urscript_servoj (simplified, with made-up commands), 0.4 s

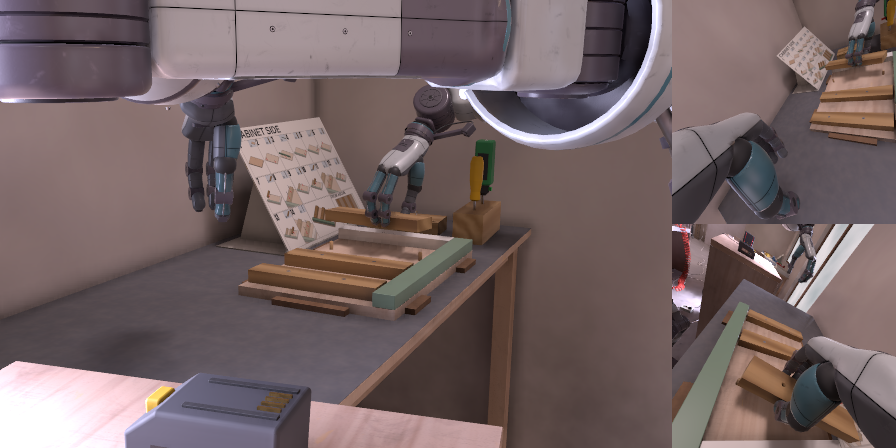R joints 113 64 -107 99 127 -53 -70, 653 -280 946, 1 6 -100, 6 100 6, 45, tips 22 41 152, 30 105 155, 6 108 154. L joints 113 83 -91 138 68 -58 37, 532 278 1064, 0 0 -100, -91 40 0, 60, tips 21 -18 154, 29 -98 155, 6 -98 154. Torso joints 485. Base. Camera -310 905 1259, 68 -70 -21, -72 -70 0
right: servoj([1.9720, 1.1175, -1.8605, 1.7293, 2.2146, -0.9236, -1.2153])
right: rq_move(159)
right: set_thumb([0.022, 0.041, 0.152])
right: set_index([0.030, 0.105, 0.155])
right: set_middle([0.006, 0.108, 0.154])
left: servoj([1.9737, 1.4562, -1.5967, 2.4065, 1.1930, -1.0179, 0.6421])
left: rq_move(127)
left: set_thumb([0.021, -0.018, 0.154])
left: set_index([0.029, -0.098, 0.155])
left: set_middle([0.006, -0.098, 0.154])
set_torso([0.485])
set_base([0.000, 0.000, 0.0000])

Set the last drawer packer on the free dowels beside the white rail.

right: servoj([1.9379, 1.0513, -1.8522, 1.7030, 2.2561, -1.0534, -1.4202])
right: rq_move(191)
right: set_thumb([0.025, 0.068, 0.141])
right: set_index([0.030, 0.082, 0.153])
right: set_middle([0.006, 0.100, 0.153])
left: servoj([1.9765, 1.4568, -1.5947, 2.4080, 1.1954, -1.0199, 0.6421])
left: rq_move(128)
left: set_thumb([0.022, -0.018, 0.154])
set_torso([0.484])
set_base([0.000, 0.000, 0.0002])
